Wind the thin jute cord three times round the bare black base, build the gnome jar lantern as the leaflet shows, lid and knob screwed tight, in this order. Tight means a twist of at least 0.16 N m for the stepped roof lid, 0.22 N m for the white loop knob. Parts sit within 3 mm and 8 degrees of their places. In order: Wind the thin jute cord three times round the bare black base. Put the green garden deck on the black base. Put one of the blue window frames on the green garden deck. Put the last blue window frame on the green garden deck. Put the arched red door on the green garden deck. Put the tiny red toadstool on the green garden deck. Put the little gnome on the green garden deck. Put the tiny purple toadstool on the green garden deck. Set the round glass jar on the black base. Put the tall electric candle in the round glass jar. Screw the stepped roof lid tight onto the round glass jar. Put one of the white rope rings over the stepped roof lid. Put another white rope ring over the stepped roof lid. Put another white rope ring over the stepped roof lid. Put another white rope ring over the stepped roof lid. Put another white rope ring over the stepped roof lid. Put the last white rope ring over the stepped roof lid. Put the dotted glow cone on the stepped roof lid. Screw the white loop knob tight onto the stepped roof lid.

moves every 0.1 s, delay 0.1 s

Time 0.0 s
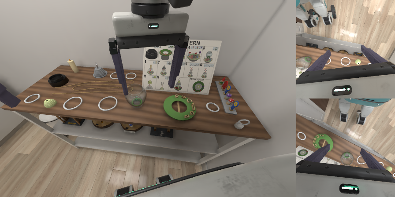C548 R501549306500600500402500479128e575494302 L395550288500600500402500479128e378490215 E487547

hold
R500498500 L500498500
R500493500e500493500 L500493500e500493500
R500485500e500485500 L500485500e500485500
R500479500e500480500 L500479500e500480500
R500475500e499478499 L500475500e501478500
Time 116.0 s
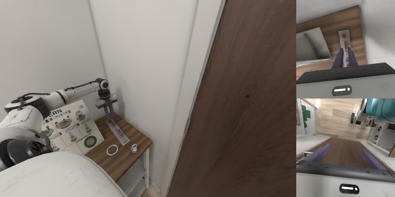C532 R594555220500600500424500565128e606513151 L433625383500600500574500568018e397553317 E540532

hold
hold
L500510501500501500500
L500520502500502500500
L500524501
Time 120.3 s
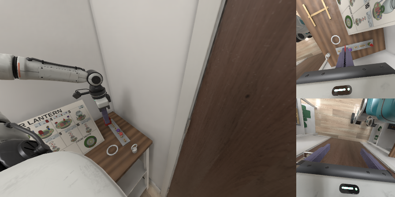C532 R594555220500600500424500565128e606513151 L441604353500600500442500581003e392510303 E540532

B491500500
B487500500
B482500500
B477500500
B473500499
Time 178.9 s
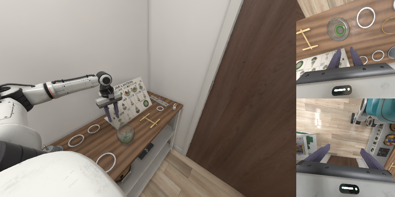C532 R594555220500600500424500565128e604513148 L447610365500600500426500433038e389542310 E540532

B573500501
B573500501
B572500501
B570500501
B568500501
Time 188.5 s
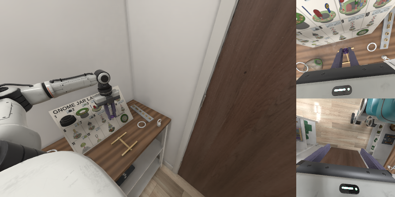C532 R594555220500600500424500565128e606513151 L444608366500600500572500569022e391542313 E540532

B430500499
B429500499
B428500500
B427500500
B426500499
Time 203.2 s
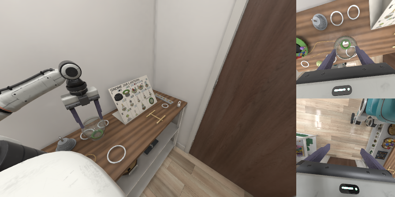C532 R594555220500600500424500565128e607513151 L426592340500600500573499569080e378550290 E540532

L463485482e490484464
L472488487e494484473
L485493494e497486484
Le499494495
hold
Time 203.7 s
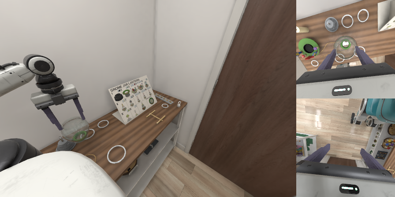C532 R594555221500600500424500565128e607513151 L411586333500600500573500569080e373543273 E540532

hold
B499500500
B494500500
B484500500
B472500500
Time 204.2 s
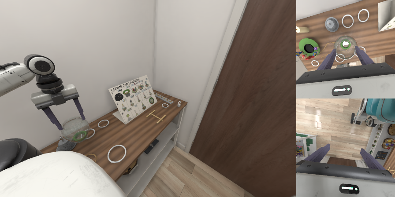C532 R594555220500600500424500565128e607513151 L411586333500600500573500569080e373542273 E540532

B462500499
B453500499
B446500499
B440500499
B436500499
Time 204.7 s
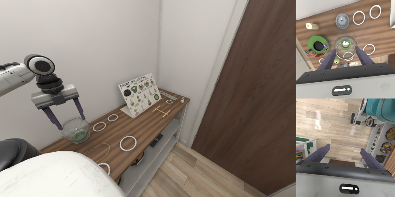C532 R594555220500600500424500565128e609513153 L411586333500600500573500569080e375542275 E540532

B434500499
B435500499
B438500499
B443500499
B449500499
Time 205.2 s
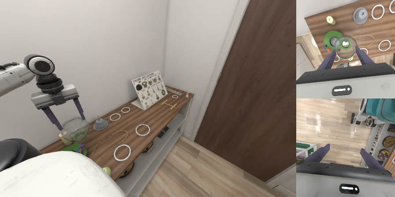C532 R594555221500600500424500565128e609513153 L411586334500600500573500569080e376542276 E540532

B457500500
B466500500
B476500500
B488500499
hold
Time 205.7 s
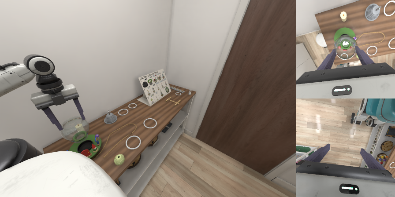C532 R594555221500600500424500565128e607513152 L411586334500600500573500569080e374542274 E540532

hold
hold
hold
hold
hold
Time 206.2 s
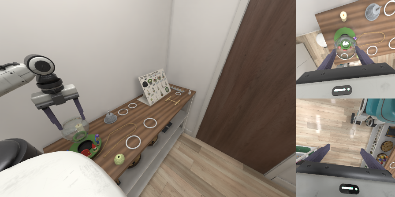C532 R594555220500600500424500565128e607513151 L411586334500600500573500569080e374542273 E540532

hold
L496502503e499494498
L492506506e500487496
L493509505e500488496
L497509503e500492497
L499505501
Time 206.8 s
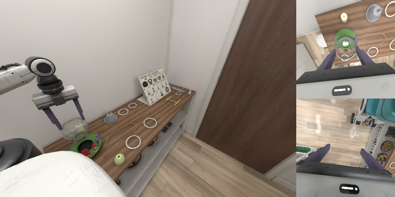C532 R594555220500600500424500565128e607513151 L409588335500600500573500569080e373538272 E540532

hold
hold
hold
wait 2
L503502497503500503500
L504507495506500506500
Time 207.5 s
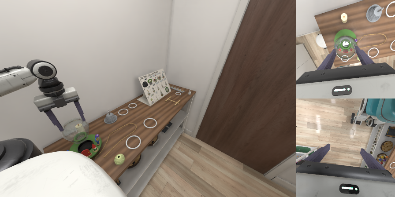C532 R594555220500600500424500565128e607513151 L409590336500600500573500569080e373538271 E540532

L503516495
L501525498501500501500
L500530500
L500529500
L500522499e500505500
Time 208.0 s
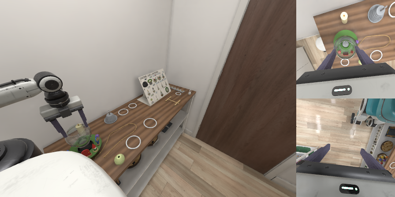C532 R594555220500600500424500565128e607513151 L410601334494600506573500569080e373537267 E540532

L500515499e500505500
L500512500
L500510500
L500505500
hold
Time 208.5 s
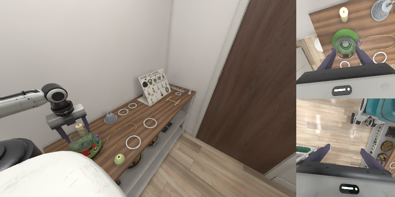C532 R594555220500600500424500565128e607513151 L410611334494600506573500569080e373539267 E540532

hold
L501501500500500500515
hold
hold
hold
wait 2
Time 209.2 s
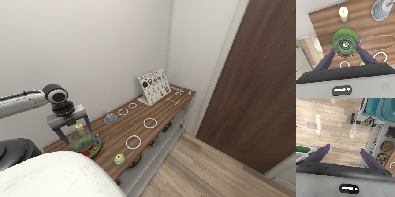C532 R594555220500600500424500565128e607513151 L410611334494600506573500569095e373539268 E540532

L499496500
L499490500
L496485504499496498494
L491482512496488495500
L482485524495479494480
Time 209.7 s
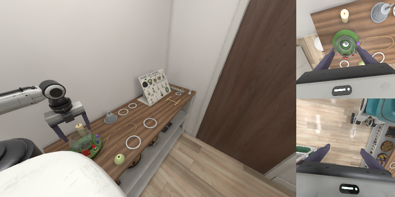C532 R594556221500600500424500565128e606513151 L409606336496600504569500572095e373538268 E540532

L471494536497469496500e503502525
L465500543499463499486e505502530
L463501546500461501500e507500533
L466508543501462501495e508500532
L471522536501463501500e508503528
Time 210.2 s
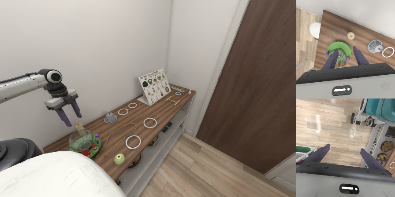C532 R594555220500600500424500565128e606513151 L392603357501600499514501599056e375538282 E540532

L479529525501470502500
L489529513501483502500
L495521505501493501500
L498510501
hold
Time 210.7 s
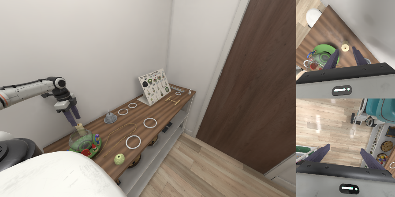C532 R594555220500600500424500565128e606513151 L385616366501600499476501597056e378539292 E540532

hold
hold
hold
L501509500
L501517499
L501518499
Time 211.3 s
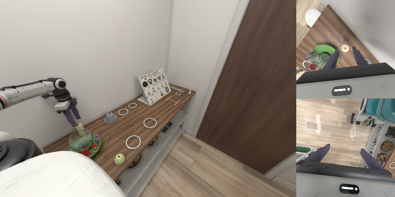C532 R594555221500600500424500565128e606513151 L385618366500600500477500597056e378539292 E540532

L501515499
L501513499
L500512500
L499507500
L499502500
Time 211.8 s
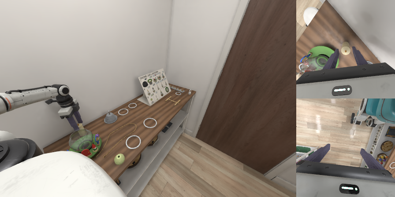C532 R594555220500600500424500565128e606513151 L385626365500600500477500597056e379540293 E540532

L500500500
L500500500500500500460
L500500500500500500460
L500500500500500500460
hold
L500500500500500500460
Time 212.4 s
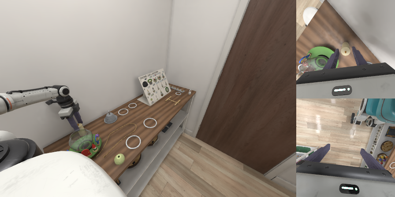C532 R594555220500600500424500565128e607513151 L385627365500600500477500597043e379540293 E540532

L500500500500500500464
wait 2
L501487499
L502473498
L504463494e495500487
L508456490500500500500
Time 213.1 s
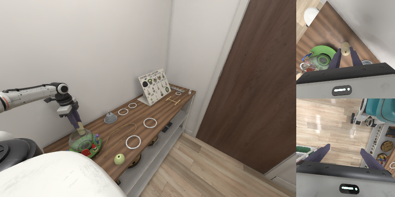C532 R594555220500600500424500565128e607513151 L386621365500600500477500597035e378539291 E540532

L511451487
L513449484
L514448483
L515451481
L521464473e497484484
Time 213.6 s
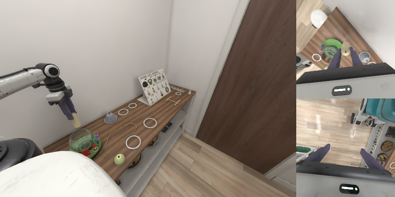C532 R594555220500600500424500565128e607513151 L391595358500600501477499597035e376537284 E540532

L528478465e496479475
L533489460e497480472
L533496461e498484473
L523505473
L512512486
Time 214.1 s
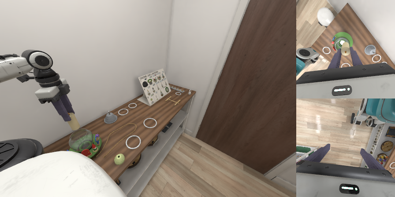C532 R594555220500600500424500565128e606513151 L406583339499600501477499597035e374528272 E540532

L505510495
hold
hold
hold
hold
hold
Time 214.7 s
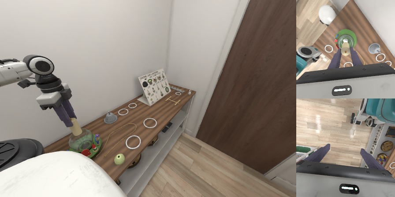C532 R594555220500600500424500565128e607513151 L409587336500600500477500597035e374528269 E540532

hold
L500509500
L499519501
L499526501
L500529500
L500531500
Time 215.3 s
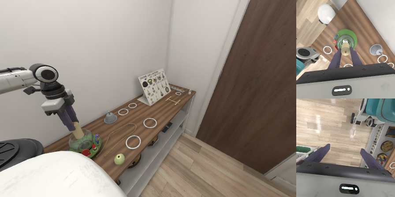C532 R594555220500600500424500565128e607513151 L408595336500600500477500597035e374528269 E540532

L500531500
L500530500
L500529500e500504504
L500523500e499506502
L500516500
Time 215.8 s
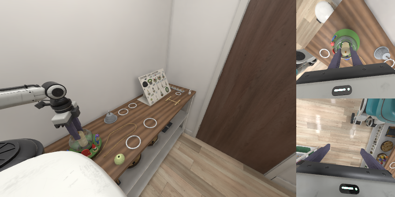C532 R594555220500600500424500565128e607513151 L409612336500600500477500597035e374529271 E540532

L500512500
L500510500
L500506500
hold
hold
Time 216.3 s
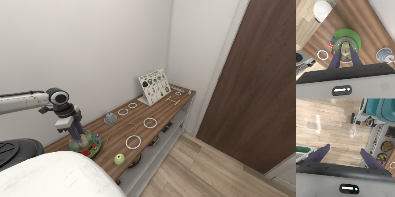C532 R594555220500600500424500565128e607513151 L409617336500600500477500597035e374531272 E540532

L500500500500500500510
L500500500500500500506
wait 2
L500497500
L500484500
L500470501500500500508
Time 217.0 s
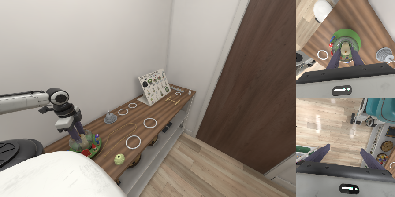C532 R594555220500600500424500565128e607513151 L409617336500600500477500597041e374530272 E540532

L501468508
L501474519500500500529
L501486536e504507531
L502496551500500500540
L502500558500501500521
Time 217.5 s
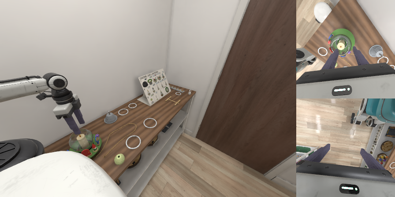C532 R594555221500600500424500565128e606513151 L409603345500600500477500597070e375530278 E540532

L502503557500501501513
L502511552
L501520545
L500523533
L500522521
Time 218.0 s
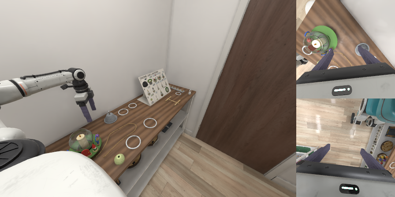C532 R594555220500600500424500565128e606513151 L410608373500600499478501597103e384536303 E540532

L499513510
hold
hold
L500500500
hold
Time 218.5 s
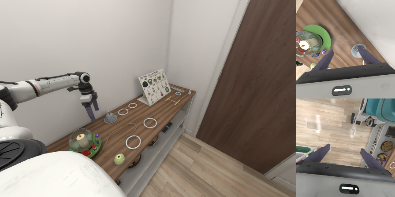C532 R594555220500600500424500565128e606513151 L410614379500600500478500597103e387538308 E540532

hold
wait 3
B505500500
B517500501
L501501501 B533500502
B544500503
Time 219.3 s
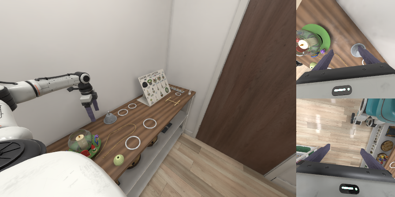C532 R594555221500600500424500565128e607513152 L411613379500600501478499597103e388538309 E540532

B548500503
B542500502
B529500501
L499499499 B512500501
hold
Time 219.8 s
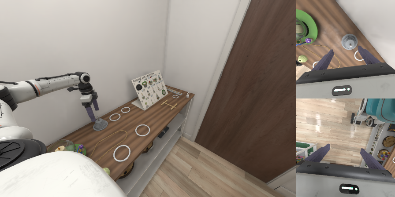C532 R594555220500600500424500565128e606513150 L410614379499600500478500597103e387537307 E540532

hold
hold
hold
hold
hold
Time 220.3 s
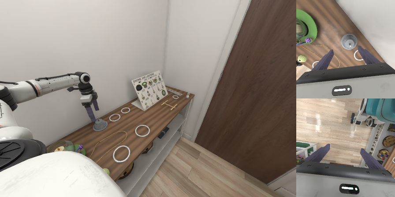C532 R594555220500600500424500565128e606513151 L410614379500600500478500597103e387538308 E540532

L496502509
L493505517
L494511514
L496514508500500500500
L498510503
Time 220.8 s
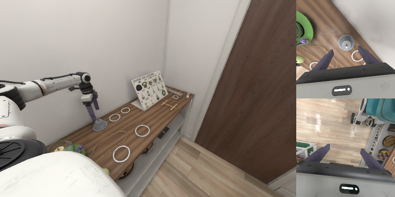C532 R594555220500600500424500565128e606513151 L408616384500600500478500597103e390539311 E540532

hold
hold
hold
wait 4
L499500499
hold
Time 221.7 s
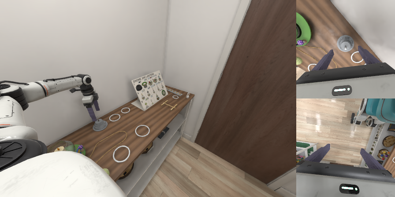C532 R594555220500600500424500565128e607513151 L408619385500600500478500597103e391540312 E540532

hold
hold
L500513500
L501526501
L501533501
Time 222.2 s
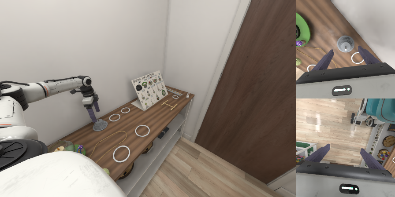C532 R594555221500600500424500565128e606513151 L408622385500600500478500597103e391540313 E540532

L501534500
L499534500
L500533500
L500527500
L500519500
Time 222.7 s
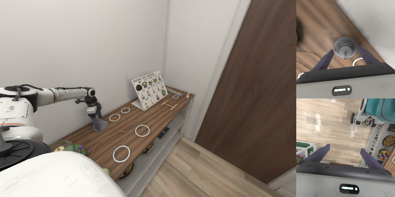C532 R594555220500600500424500565128e607513151 L408641385500600500478500597103e395543316 E540532

L500510500
hold
hold
L500499500500500500460
L500499500500500500460
L500500500500500500460
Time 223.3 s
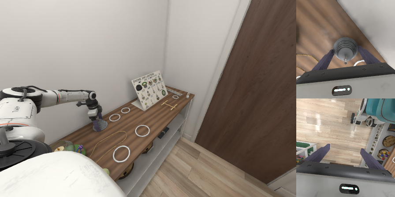C532 R594555220500600500424500565128e607513151 L408644385500600500478500597103e396545318 E540532

L500500500500500500460
L500500500500500500490
L500500500500500500490
L500500500500500500490
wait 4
L500488498500498500500
L501475495500494500500
L503468486500482500500
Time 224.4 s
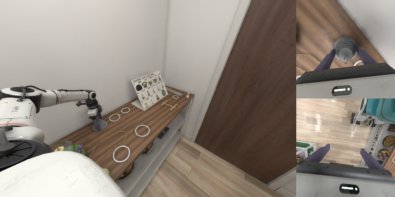C532 R594555220500600500424500565128e607513151 L408643384500600500477500597089e395544317 E540532

L505466475500470499500
L506466468500461499500
L506467464499456499500e480486470
L507467462498454499500
L507468462499453499500
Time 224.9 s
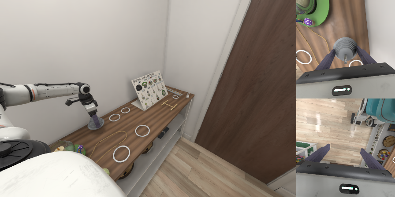C532 R594555220500600500424500565128e607513151 L410625371500600501427499568089e384535303 E540532

L507468462499453499500
L507467463499454499500
L507468464498455499500
L506471466498458499500e493490472
L505477473499467499500e495494477
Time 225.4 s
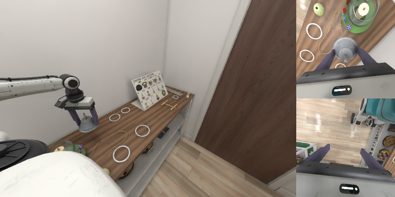C532 R594555220500600500424500565128e607513151 L414607351499600501401500488089e378526286 E540532

L504484482499477499500
L502492490499488499500
hold
L501500500
L501500500500500500500
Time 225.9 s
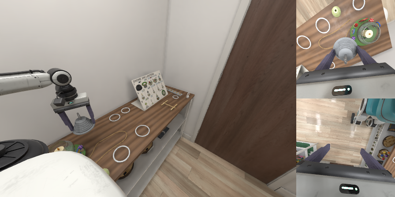C532 R594555220500600500424500565128e607513151 L415599342500600500412500452089e376524278 E540532

hold
B499500500
B491500500
B477500499
B461500498
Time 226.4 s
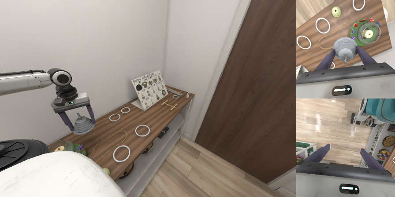C532 R594555220500600500424500565128e606513150 L415599342500600500412500452089e376524277 E540532

B451500497
B446500497
B448500498
B455500498
B467500498
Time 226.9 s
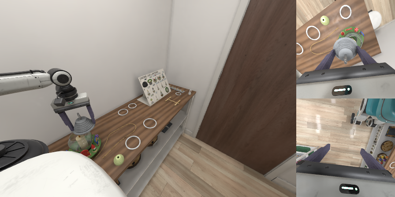C532 R594555221500600500424500565128e607513151 L415599342500600500412501452089e376524278 E540532

B483500499
hold
hold
hold
hold
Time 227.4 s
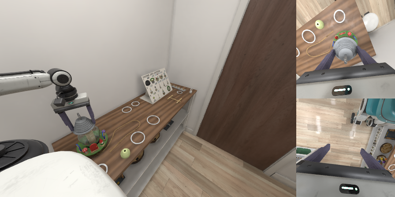C532 R594555220500600500424500565128e606513150 L415599342500600500412500453089e376524278 E540532

hold
hold
L500501501
L499508503
L499515506
